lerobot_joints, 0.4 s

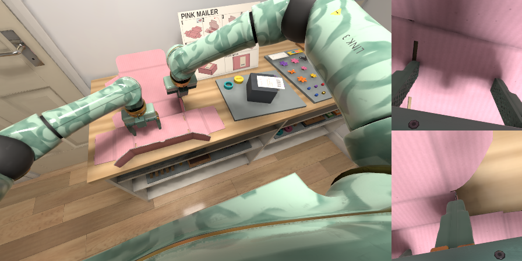R joints 108 20 -125 87 94 -60 91, 595 -118 89, 39 0 -92, 0 -100 0, 0. L joints 76 13 -86 73 101 -99 89, 522 53 15, 1 0 -100, -2 -100 0, 93. Torso joints 322. Base. Camera 135 -24 525, 51 -18 -84, -34 -94 0
{"right_j1.pos": 107.8, "right_j2.pos": 19.6, "right_j3.pos": -124.6, "right_j4.pos": 86.8, "right_j5.pos": 93.6, "right_j6.pos": -60.2, "right_j7.pos": 91.4, "right_grip.pos": 0, "left_j1.pos": 76.0, "left_j2.pos": 13.3, "left_j3.pos": -86.3, "left_j4.pos": 72.9, "left_j5.pos": 100.5, "left_j6.pos": -99.3, "left_j7.pos": 89.5, "left_grip.pos": 85, "t1.pos": 322.1, "forward.pos": 0.0, "left.pos": 0.0, "turn_left.pos": 0.0}

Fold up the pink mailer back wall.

{"right_j1.pos": 106.9, "right_j2.pos": 23.8, "right_j3.pos": -124.5, "right_j4.pos": 101.3, "right_j5.pos": 76.9, "right_j6.pos": -64.7, "right_j7.pos": 110.5, "right_grip.pos": 0, "left_j1.pos": 75.9, "left_j2.pos": 12.6, "left_j3.pos": -87.1, "left_j4.pos": 71.7, "left_j5.pos": 100.2, "left_j6.pos": -99.7, "left_j7.pos": 90.0, "left_grip.pos": 85, "t1.pos": 321.1, "forward.pos": 0.0, "left.pos": 0.0, "turn_left.pos": 0.0}
